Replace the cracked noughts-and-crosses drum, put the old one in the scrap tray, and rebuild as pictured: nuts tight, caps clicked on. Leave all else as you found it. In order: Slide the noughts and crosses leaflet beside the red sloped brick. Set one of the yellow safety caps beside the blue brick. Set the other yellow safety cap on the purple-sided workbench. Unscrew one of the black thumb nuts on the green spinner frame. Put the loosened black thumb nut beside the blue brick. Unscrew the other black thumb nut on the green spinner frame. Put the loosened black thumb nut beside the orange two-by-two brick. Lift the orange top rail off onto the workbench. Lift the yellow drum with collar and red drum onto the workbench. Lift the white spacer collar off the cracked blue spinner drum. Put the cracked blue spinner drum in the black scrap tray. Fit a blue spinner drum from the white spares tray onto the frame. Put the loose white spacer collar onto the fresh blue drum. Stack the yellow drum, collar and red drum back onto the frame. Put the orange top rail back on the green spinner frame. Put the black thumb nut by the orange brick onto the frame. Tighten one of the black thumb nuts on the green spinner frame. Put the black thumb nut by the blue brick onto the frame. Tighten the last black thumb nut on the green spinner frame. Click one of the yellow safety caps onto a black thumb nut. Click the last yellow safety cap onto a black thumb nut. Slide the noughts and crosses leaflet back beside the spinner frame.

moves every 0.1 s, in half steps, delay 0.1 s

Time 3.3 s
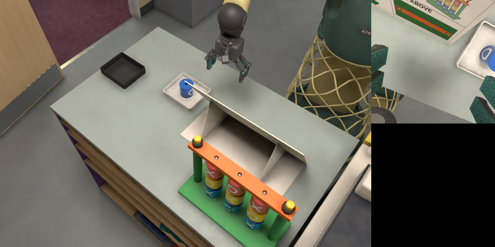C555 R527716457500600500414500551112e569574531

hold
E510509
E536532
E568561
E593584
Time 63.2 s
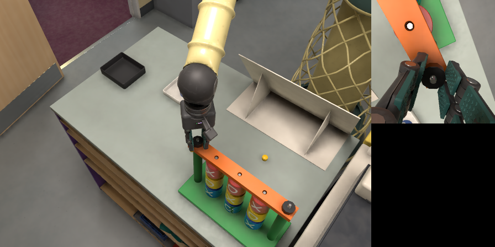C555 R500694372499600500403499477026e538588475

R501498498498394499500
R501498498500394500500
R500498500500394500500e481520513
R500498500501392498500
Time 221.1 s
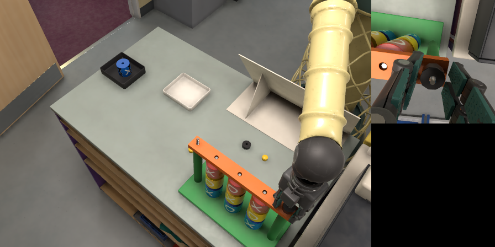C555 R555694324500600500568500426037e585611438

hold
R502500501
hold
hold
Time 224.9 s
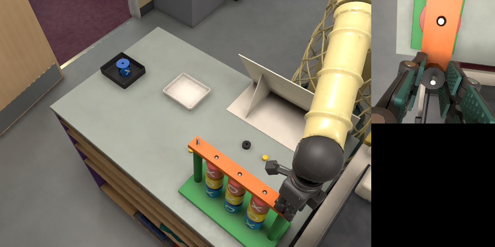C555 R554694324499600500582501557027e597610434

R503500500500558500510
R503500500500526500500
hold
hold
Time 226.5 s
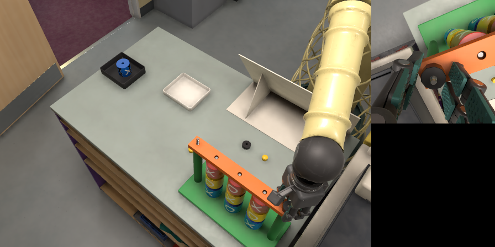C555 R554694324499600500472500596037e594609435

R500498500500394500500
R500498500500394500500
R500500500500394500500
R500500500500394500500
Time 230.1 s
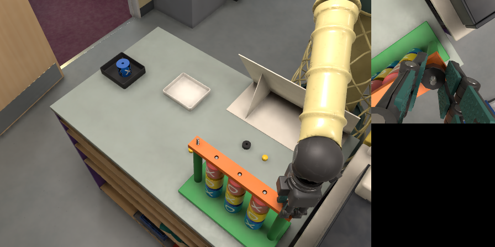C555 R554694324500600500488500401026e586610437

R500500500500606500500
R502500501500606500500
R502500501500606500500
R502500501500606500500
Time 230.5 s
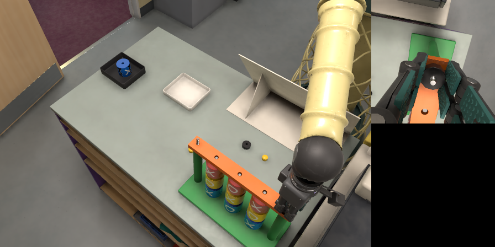C555 R554694324500600499421499439026e588609437

R502500501500606500500
R502500501501606498500
R502500501501606498500
R502500501501606498500
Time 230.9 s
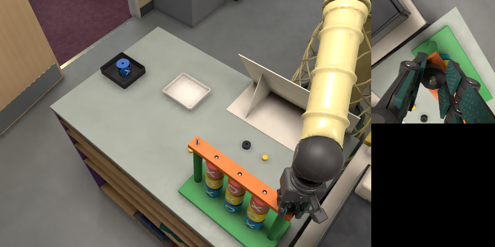C555 R554694324499600499401499515026e591609436

R502500501501606498500
R502500501501606498500
R502500501500604500500
R502500501500604500500
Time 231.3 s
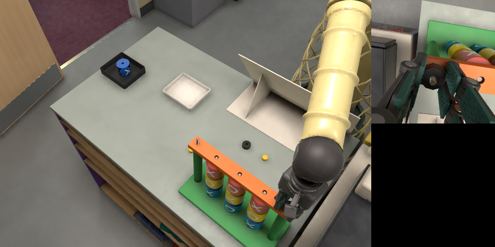C555 R554694324499600500442500581026e593610435

R503500500500606500500
R503500500500606500500
R503500500500606500500
R503500500498606499500
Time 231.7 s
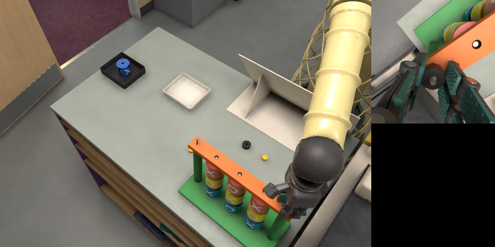C555 R554694324499600500517500599026e595610435

R503500500498606499500
R503500500500606500500
R503500500500604500500
R503500500500592500500
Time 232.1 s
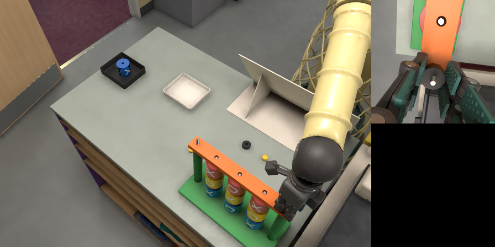C555 R554694324499600500582501557026e596611434

R503500500500572500511
R501500498500540500500
hold
R499498502500502500500
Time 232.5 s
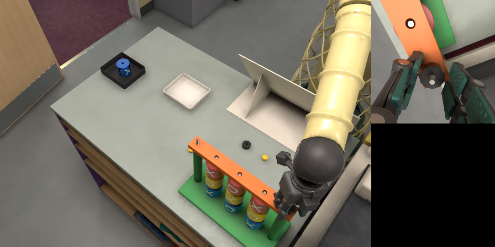C555 R555694324499600500599501517037e598611434

R499498502500496500500
R500498500500470500500
R500500500500442500500
R500500500500418500500
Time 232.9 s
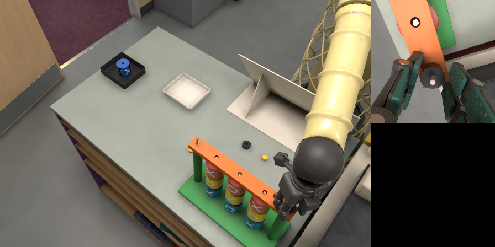C555 R554694324499600500595500531037e597611434

R502498501500402500500
R502498501500396500500
R502498501500394500500
R500500500500394500500
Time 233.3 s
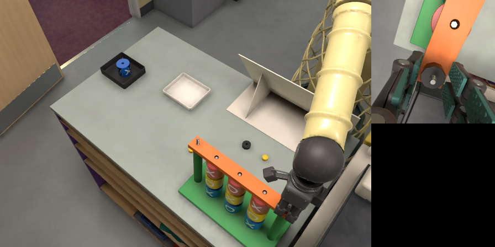C555 R554694324499600500550500587037e596610434

R500500500500396500500
R500500500500394500500
R500500500500394500500
R502500501500396500500
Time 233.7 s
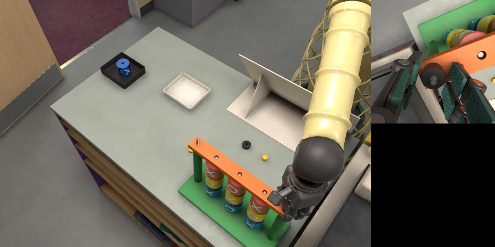C555 R554694324499600500473500596037e594610435

R502500501500394500500
R500498500500394500500
R500498500500394500500
R500500500500394500500
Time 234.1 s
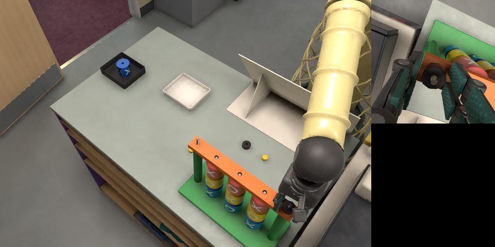C555 R554694324499600500412500548037e592610435

R500500500500394500500
R502500501500394500500
R500498500500394500500
R500498500500394500500
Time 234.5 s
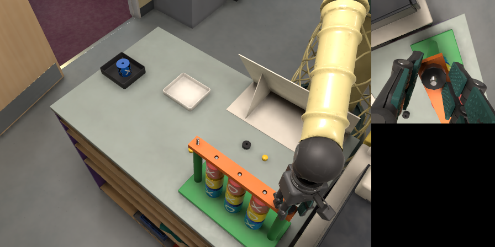C555 R555694324499600500405499470037e590610436

R500500500500396500500
R502500501500394500500
R502500501500394500500
R500498500500394500500
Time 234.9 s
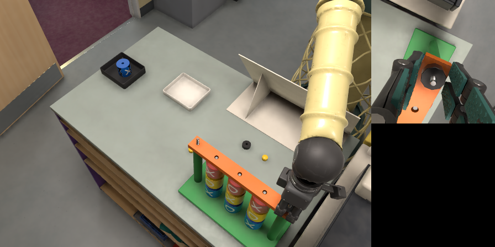C555 R555694324500600500455500411037e588610437

R500500500500396500500
R500500500500394500500
R500498500500396500500
R500498500500410500500
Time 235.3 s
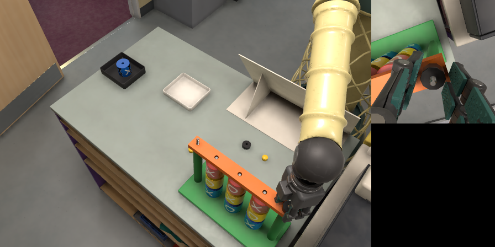C555 R554694324499600500532500405037e586611437

R502498501500428500500
R502500501500458500500
hold
hold
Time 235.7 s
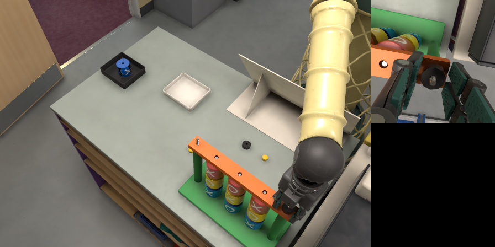C555 R555694324499600500569501428037e585611438

hold
hold
hold
R500498500
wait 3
R502498501500500500462
hold
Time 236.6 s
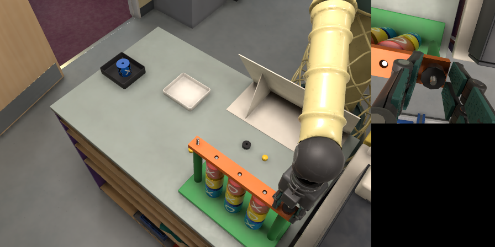C555 R554694324499600500569501428037e585611438

R500498500
hold
R502500501500516500500
R502500501500544500500
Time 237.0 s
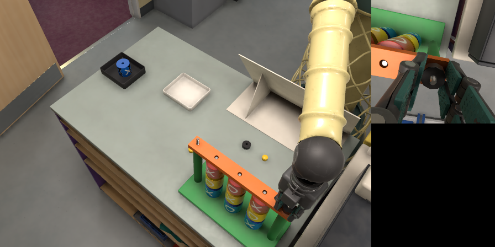C555 R554694324499600500569500428027e585611438

R502500501500570500500
R502500501500590500500
R502500501500602500500
R502500501500604500500
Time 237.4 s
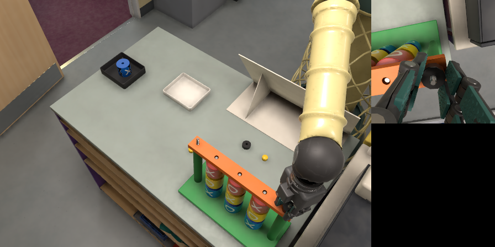C555 R554694324500600500528500404027e586610437

R502500501500604500500
R502500501500604500500
R502500501500604500500
R502500501500604500500
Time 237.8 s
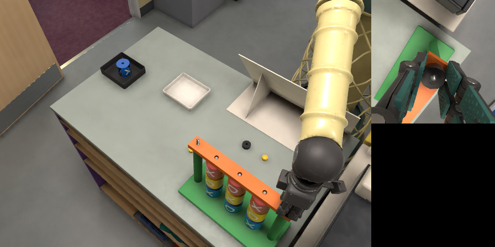C555 R554694324500600500452500412027e588610437

R502500501500604500500
R502500501500604500500
R502500501500604500500
R502500501500604500500
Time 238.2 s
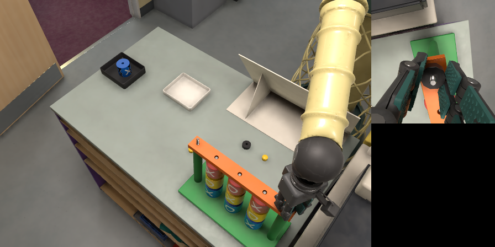C555 R554694324500600500404500472027e590610436

R502500501500604500500
R502500501500604500500
R502500501500604500500
R502500501500604500500
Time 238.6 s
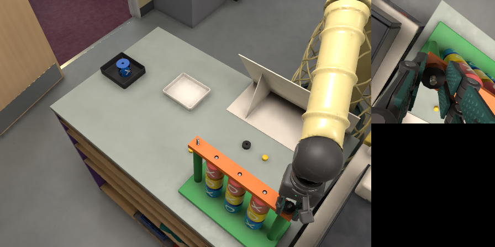C555 R554694324499600500412500548027e592609436

R502500501500604500500
R502500501500606500500
R502500501500604500500
R502500501500596500500
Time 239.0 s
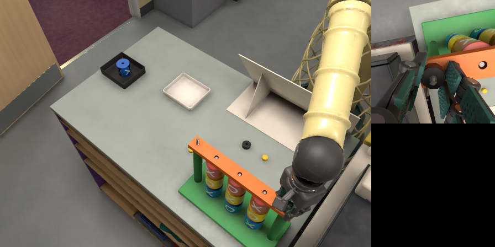C555 R554694324499600500472500596027e594609435

R502500501500584500500
R502500501500570500500
R502500501500558500500
R502500501500554500500
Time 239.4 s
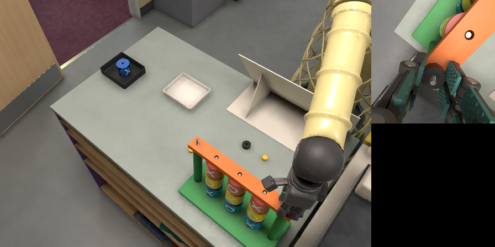C555 R554694324499600500535500594027e595610434

R502500501500552500500
R502500501500544500500
R503500500500532500500
R500498500500494500500
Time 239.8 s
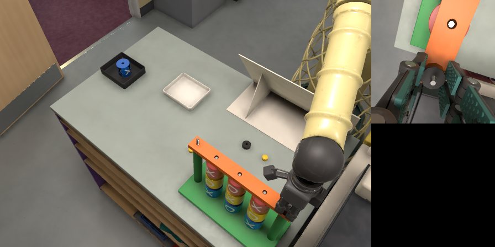C555 R554694324499600500565501576027e596610434

hold
hold
hold
hold
R500500500500498500515
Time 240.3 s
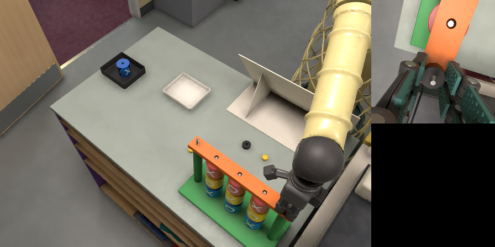C555 R554694324499600500564501577027e596610434

hold
hold
hold
R502498501
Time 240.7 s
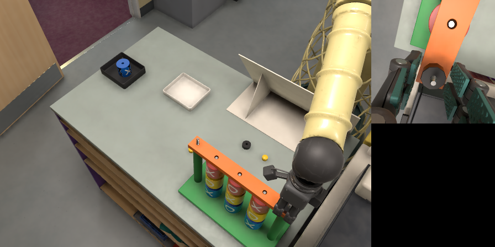C555 R554694324499600500563500578042e596611434

hold
hold
hold
R500484500
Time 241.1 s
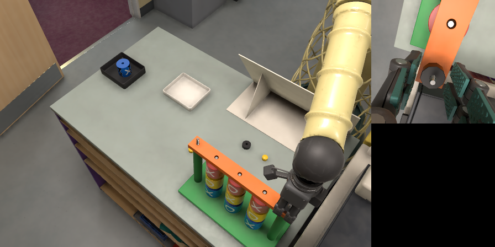C555 R554694324499600500563501578042e596610434

R502466501
R502450504
R501448511500496500504
R494466532500480500500
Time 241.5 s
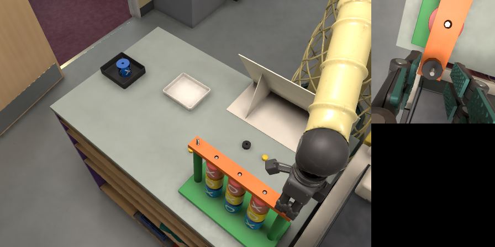C555 R554687325499600500563501578042e597605435

R490490559500464500500
R485512587500450500500
R485526602500440500500
R483540611502434501500
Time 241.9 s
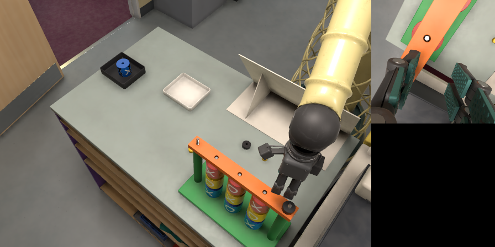C555 R552686339499600499537501593046e599584439

R483552611503430500500
R484566607503430500500
R483574602503428500500
R484578598501428498500
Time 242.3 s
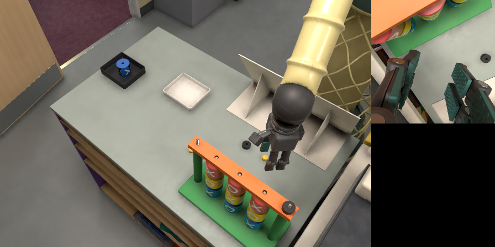C555 R549699363499600499485501599046e593568448

R485584594501430498500
R487590591502430501500
R489592585502430501500
R489594582500430500500
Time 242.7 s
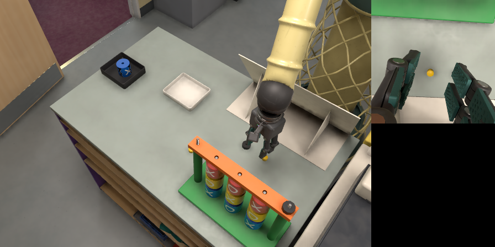C555 R547718383499600499436500577046e579568454

R486596582500430500500e422542521
R487592578501434498500
R488584571500440500500
R492564553500454500500
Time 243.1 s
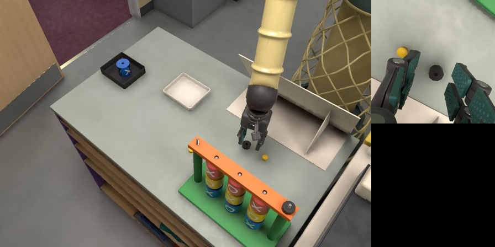C555 R544738400500600500407500536046e563576459

R498540534502470501500
R500518516502486501500
R501506506500496500500
hold
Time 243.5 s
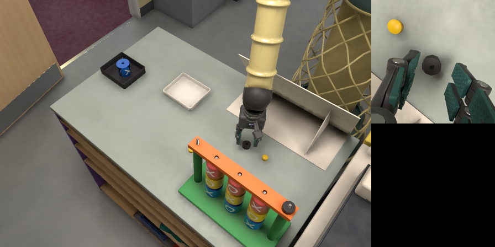C555 R544746407500600500401500517046e558582460

hold
R503510503
R503522503
R504534501
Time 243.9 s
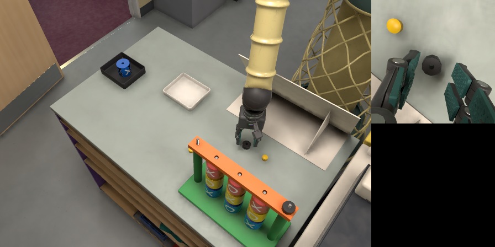C555 R544748407500600500401500517046e557582460

R501538498
R501534498
R501526498
R503514500
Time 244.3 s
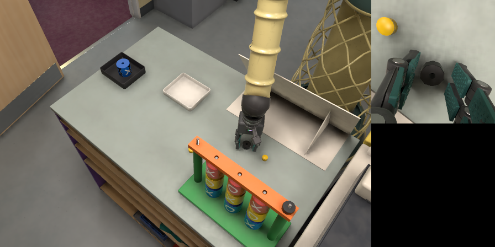C555 R544755407500600500401500517046e557589458

hold
hold
R500498500500500500460
R500500500500500500460
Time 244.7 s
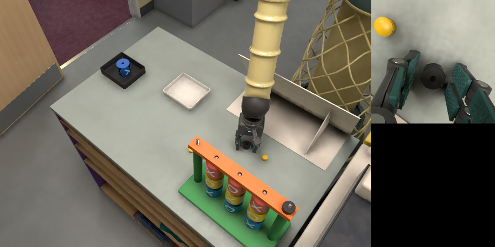C555 R544756407500600500401500517046e557590457

R500500500500500500460
R502500501500500500472
hold
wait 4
R500484500
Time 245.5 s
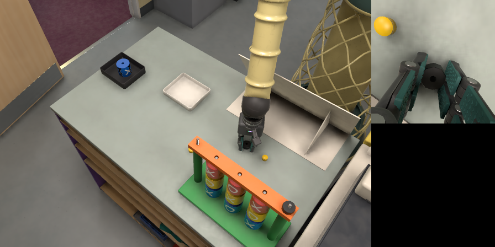C555 R544756407500600500401500517026e557590457

R498466496500498500500
R490440490500482500500
R480422483500462500500
R466404475500438500500
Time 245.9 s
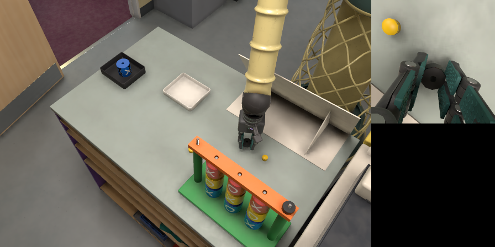C555 R543749406500600500401500512026e557585459

R458398466500420500500
R452394460502410501500
R452398460503408500500
R451398459500408500500
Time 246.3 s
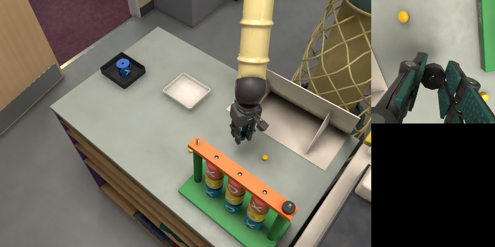C555 R535728399499600500410499457026e547576472

R451402459500406500500
R449406458500406500500e452512549
R448410457500406500500
R446418455500408500500
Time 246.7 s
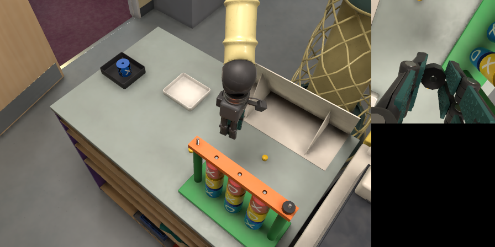C555 R524706391500600500460500408026e536575485

R446426453500410500500
R446438450500416500500
R444452451500420500500
R454474462500438500500
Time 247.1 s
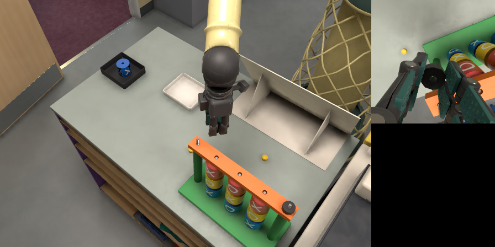C555 R512689381500600500525500403026e531581488

R468492473499462502500
R486500486499482502500
hold
hold
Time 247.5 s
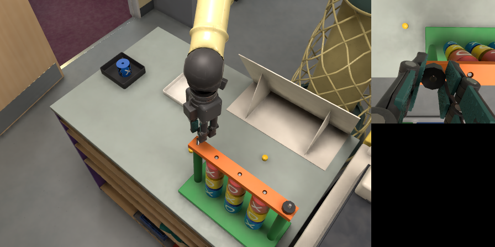C555 R504686375500600500555500417026e531587484

hold
hold
hold
hold
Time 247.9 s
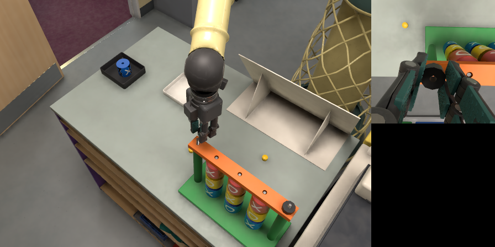C555 R504686375500600500555500417026e531587484

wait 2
R494498492
R486500486
R486506486
R489510488
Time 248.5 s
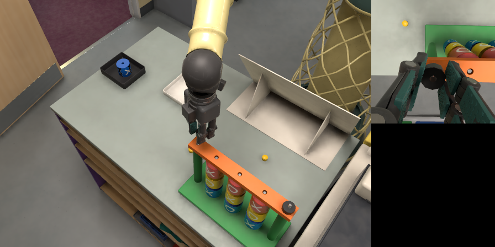C555 R502686373500600500555500417026e531589483

R492512494e499518494
R498512499e496514499
R500510500
R503508500
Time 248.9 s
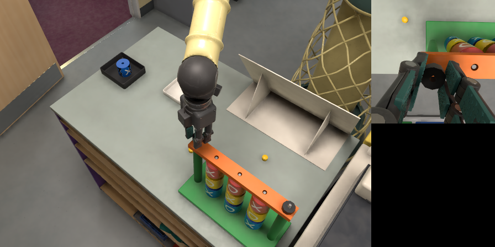C555 R500689372500600500555500417026e532592481

R503506500
hold
hold
R503508500
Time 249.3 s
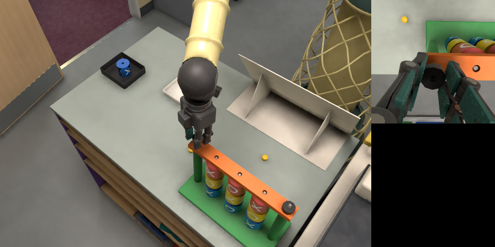C555 R500690372500600500555500417026e531593481

R503516500
R501520498
R501516498500504500500
R503510500500528500500
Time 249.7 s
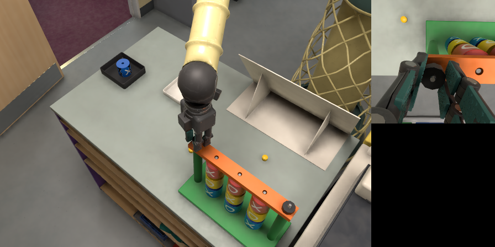C555 R500693372500600500555500417026e531594480

R503500500500556500500
R503500500500582500500
R503500500500600500500e513486490
R503500500500606500500
